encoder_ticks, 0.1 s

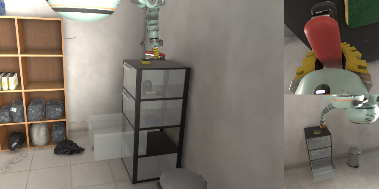R joints -14 35 -33 -10 2 -18 93, 511 347 713, 18 -3 -98, 25 97 2, 20. Torso joints 707. Camera -98 -1213 926, 30 91 -28, 95 -30 4
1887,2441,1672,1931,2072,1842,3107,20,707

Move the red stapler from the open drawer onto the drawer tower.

1840,2422,1714,1925,1998,1856,3119,0,707
